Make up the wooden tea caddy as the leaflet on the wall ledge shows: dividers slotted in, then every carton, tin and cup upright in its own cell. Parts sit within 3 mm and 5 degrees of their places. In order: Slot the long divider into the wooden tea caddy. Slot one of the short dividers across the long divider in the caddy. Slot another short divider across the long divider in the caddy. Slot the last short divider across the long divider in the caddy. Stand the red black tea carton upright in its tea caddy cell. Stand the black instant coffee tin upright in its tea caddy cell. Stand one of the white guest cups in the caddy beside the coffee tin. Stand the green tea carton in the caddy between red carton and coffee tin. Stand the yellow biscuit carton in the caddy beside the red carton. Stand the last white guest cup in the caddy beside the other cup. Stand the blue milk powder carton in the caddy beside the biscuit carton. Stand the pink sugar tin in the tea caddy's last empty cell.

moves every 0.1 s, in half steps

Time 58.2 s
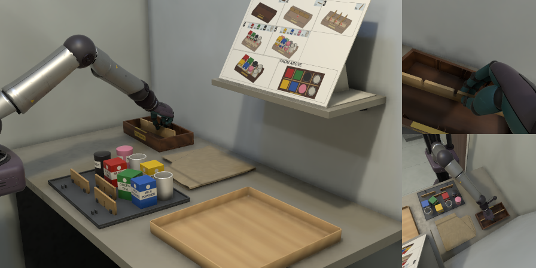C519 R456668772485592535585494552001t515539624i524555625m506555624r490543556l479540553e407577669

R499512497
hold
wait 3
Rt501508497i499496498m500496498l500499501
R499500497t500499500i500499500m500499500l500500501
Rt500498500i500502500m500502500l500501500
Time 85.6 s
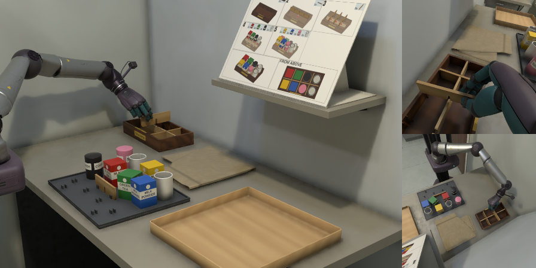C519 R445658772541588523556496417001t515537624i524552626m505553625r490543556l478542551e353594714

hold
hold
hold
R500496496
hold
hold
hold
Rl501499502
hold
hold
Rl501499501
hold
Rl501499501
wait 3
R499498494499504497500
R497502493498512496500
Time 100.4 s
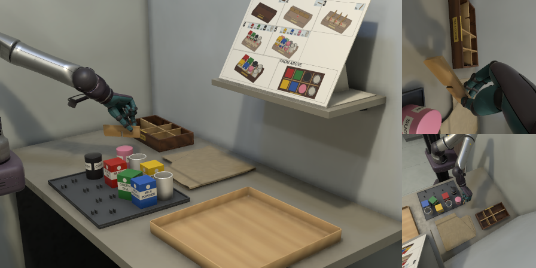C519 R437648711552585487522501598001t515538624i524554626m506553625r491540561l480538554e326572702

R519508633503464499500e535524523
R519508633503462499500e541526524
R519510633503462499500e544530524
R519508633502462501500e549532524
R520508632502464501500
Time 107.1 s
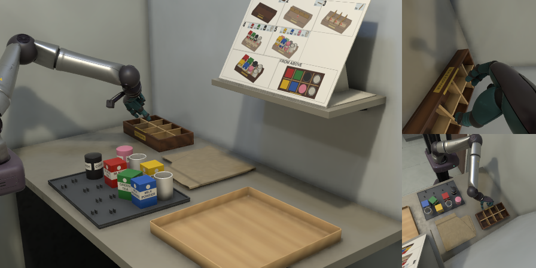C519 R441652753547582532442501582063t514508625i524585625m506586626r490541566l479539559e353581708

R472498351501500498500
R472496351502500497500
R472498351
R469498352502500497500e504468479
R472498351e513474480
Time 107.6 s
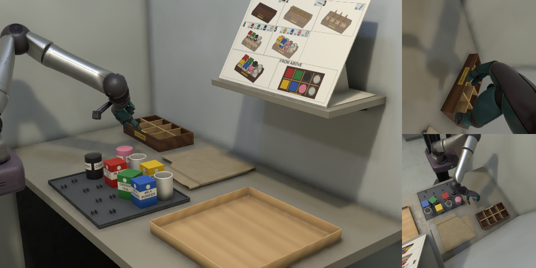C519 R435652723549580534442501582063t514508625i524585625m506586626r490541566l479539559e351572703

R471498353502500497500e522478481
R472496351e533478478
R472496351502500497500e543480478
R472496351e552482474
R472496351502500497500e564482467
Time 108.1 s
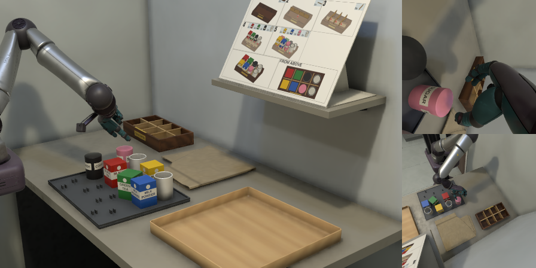C519 R429651694551578535442501582063t514508625i524585625m506586626r490540566l479539559e357567699

R472498351e573464445
R474498352504500498500e581448422
R473498357e582446410
R475496365503500499500e577452407
R479496389501500498500e560458415
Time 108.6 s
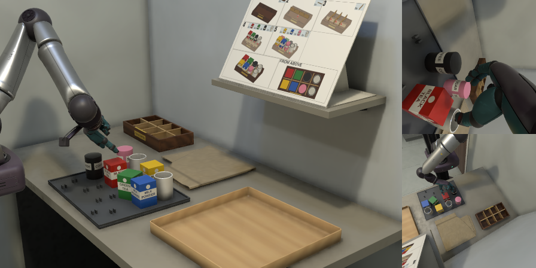C519 R424650666552577537442500582063t514508625i524585625m506586626r490541566l479539559e373558684

R485498416e544472435
R490500449
R496500473
hold
hold
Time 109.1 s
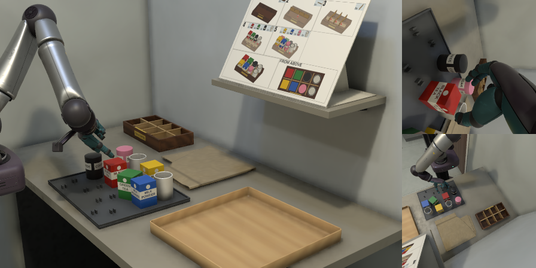C519 R423650657553576537442500582063t514508625i524585625m506586626r490540566l479539559e378555676

hold
R510514506
R522530514
R529544518500502500500
R529550518
R522548514
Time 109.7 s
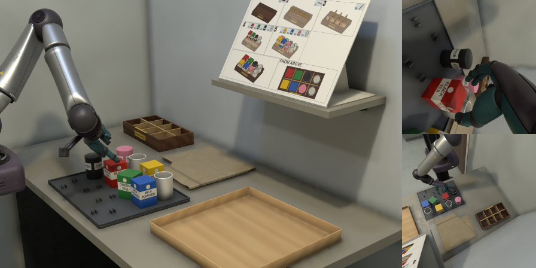C519 R427656660553577537443500582063t514508625i524585625m506586626r490540566l479539559e383559678

R515542510
hold
R502514501
hold
hold
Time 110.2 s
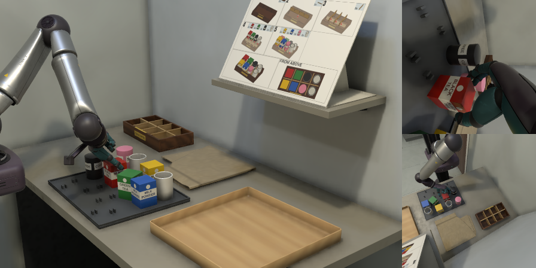C519 R429662662553577537443500582063t514508625i524585625m506586626r490540566l479539559e387563679

hold
Rt501506500i500495500m500494500
R499502497t501511500m500490500
Ri500495500m500495500
R501504498t500499500i500495500
Ri500495500
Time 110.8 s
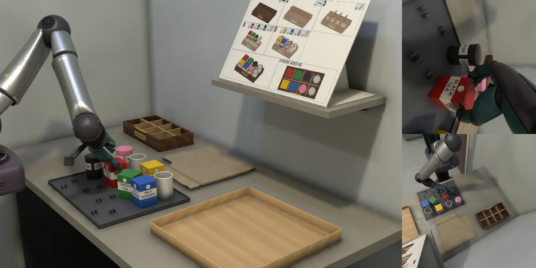C519 R429662661553576537443500582052t515514625i524580625m506580626r490540566l479539559e388563678

Rt500503499i500499500m500497499
R498500499t501510499i500499500m500495499r500500498l500501498
Rt501513499i500499500m500495499r500500497l501500497
Rt501511499i499497500l501501497
Ri499495500m500493499r500500497l501501498
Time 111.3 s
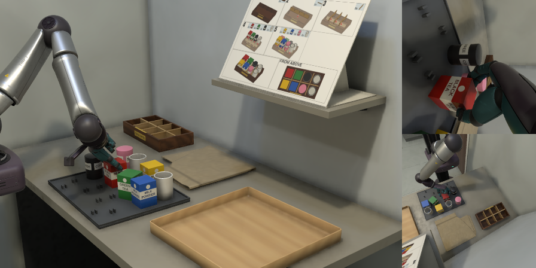C519 R429663661553577537443500582050t515515624i523580626m506579625r490540563l479540556e388563679

Rr500500497l500500498
R498494499i500495499l500500498
R499474497t500510499r500500497l500500498
R499448497e461470498
R499412497m500494499r499501497l500501498e433450493
R500388504e410438488
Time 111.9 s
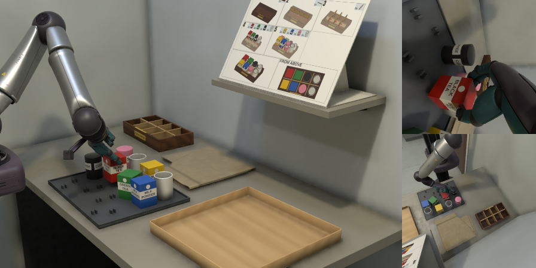C519 R429656661553577536443500582049t515514624i524579625m506578625r490541558l479540553e383559678

R503386533e392436490
R505402565r500501499l500501499e386450500
R509434601e395470516
R513462625e412490526
R514486637r500501499l500500499e428504534
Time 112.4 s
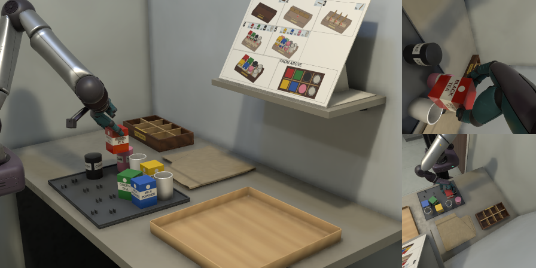C519 R430638675553577536443500582049t515514624i524579625m506578626r490542557l478542551e362550679

R515498643e442514539
R513506642
R515510643
R515514643
R514516645
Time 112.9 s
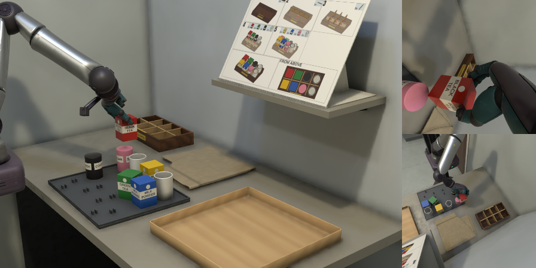C519 R434639705553577536443500582049t515514624i524579625m506578626r490543556l478542551e352554687

R513516642501502498500e478538545
R513516642e482542546
R515516643e489546547
R515516643e495548544
R515516643e501550543
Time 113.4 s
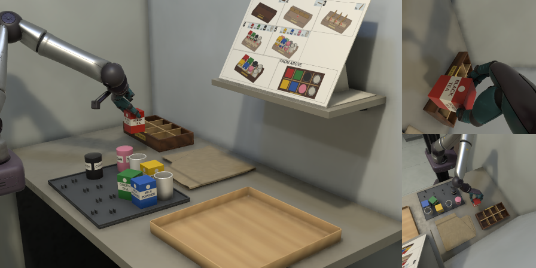C519 R437642735553577536444501583049t515514624i524579625m506578626r490543556l478542551e349562696

R516516641e506554542
R516516641
R516516641
R516516641
R518516642
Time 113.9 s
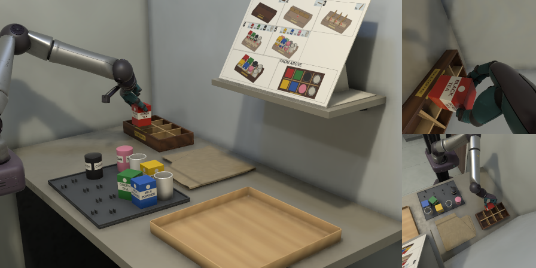C519 R440645764553577536444501583049t515514624i524579625m506578626r490543556l478542551e351573704

R518518642
R517518640
R518516635
R517514625
R513512601
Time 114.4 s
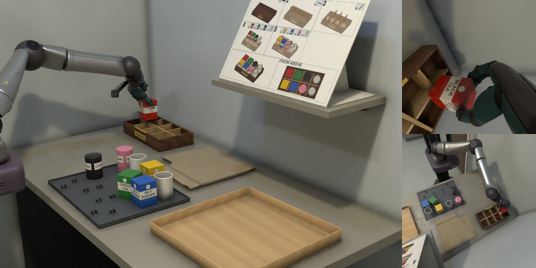C519 R443648793553577535444501583049t515514624i524579625m506578626r490543556l478542551e359588710

R510510573
R507506540
hold
hold
hold
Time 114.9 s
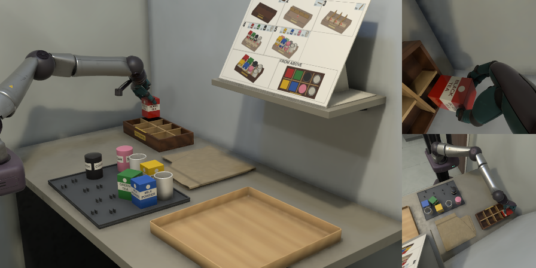C519 R444650803554576536444500583049t515514624i524579625m506578626r490543556l478542551e364595711

hold
R502518497503500499500
R503538495503498499500
R503556495
R502560497
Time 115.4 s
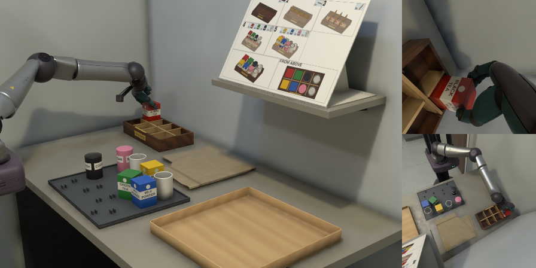C519 R445656803553576537443500582049t515514624i524579625m506578626r490543556l478542551e365597712

R499550497
R499540497
hold
hold
hold
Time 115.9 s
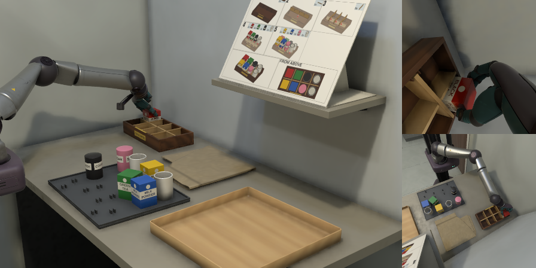C519 R445662803553576537443500582049t515515624i524579625m506578626r490543556l478542551e366600712

R500502496t500508499i500497500m500495499
Rt500503500i500499500m500498500
R499502497t500499500i500501500m500501500
Rt500497500i500503500m500503500
Rt500495500i500505500m500505500
Rt500495500i500505500m500506500r500500503l501499504
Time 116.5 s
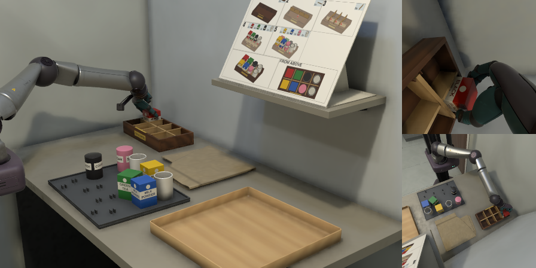C519 R445663803553576537443500582056t515511624i524582625m506582626r490543556l478542551e366600713

Rt500497500i500503500m500503500r500499504l500499503
Rr500498507l501498505
R499498497r500499504l500499503
R499494497r500501503l500500503
R499474497r500500502l500500503
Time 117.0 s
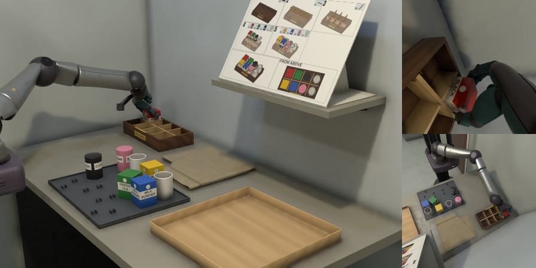C519 R445663803553576537443500582062t515508624i524585625m506585626r490541563l478540556e366600713

R500450496502500501500r500500502l500500502
R498440492503508509500e493476496
R498446484506516520500r500499501l501500501e493476496
R494460468508524531500r500499501
R493468452509528537500r500499501
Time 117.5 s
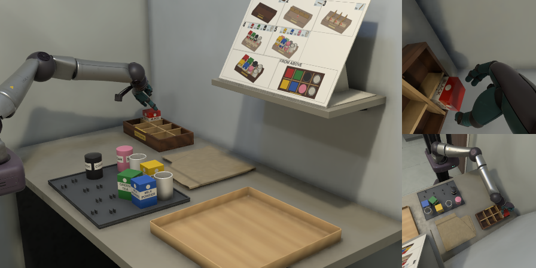C519 R444654801549580536449493586062t515508624i524585625m506585626r490540565l479540559e365595712

R487474428510532540500
R481480407510532540500
R476486385508532539500
R472488370509530537500
R470492362508528536500
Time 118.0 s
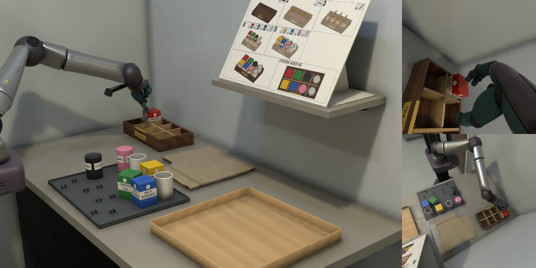C519 R440651783534588533474475593062t515508624i524585625m506585626r490540566l479540559e358581707

R469496359509526534500e474430462
R472498366508526536500e483440463
R475500372508528536500e489448465
R475500379508530539500
R477500381508530539500
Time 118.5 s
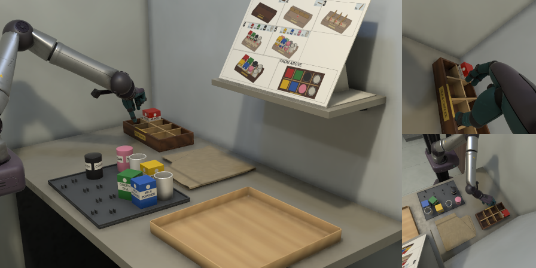C519 R434650756517593534500466594062t515508624i524585625m506585626r490540566l479540559e354567699

R477500381510532540500
R476500382510532540500
R476500382510532540500e515464462
R478500383510530540500e516468465
R479502382507530540500
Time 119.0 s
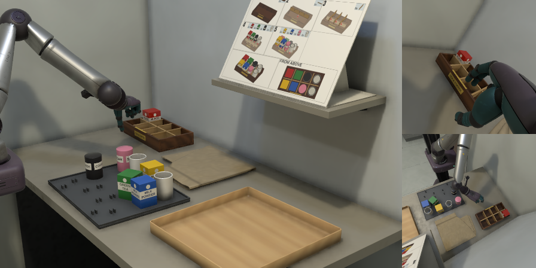C519 R429651733499592539531463588062t515508624i524585625m506585626r490540566l479540559e356559691

R477502381507530540500
R477502381510530540500
R475502379510530540500
R477502381510530540500e533482467
R476502382510530540500e537486469
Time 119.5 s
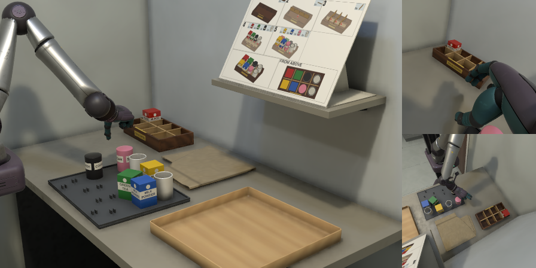C519 R423651709483587547558470576062t515508624i524585625m506585626r490540566l479540559e362553683

R476502382510530540500e541490469
R474502381510530540500e547494468
R475504379508530539500e552498467
R476504382508530539500e557502467
R475504387508530539500e562504466
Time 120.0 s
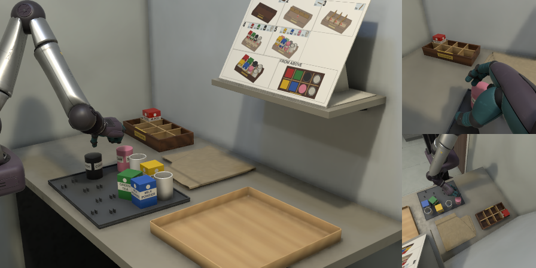C519 R418652685472577558579485559062t515508624i524585625m506585626r490540566l479540559e372552676

R477502392509528537500e564508467
R481502412508522529500
R486502434505516522500
R490500460503510514500
hold
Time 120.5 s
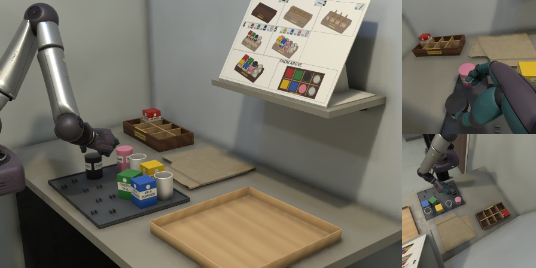C519 R415652669467568566589499545062t515508624i524585625m506585626r490540566l479540559e382553671

hold
hold
hold
R492512512t500499500i500501500m500501500
R485526526
R482538536i500501500
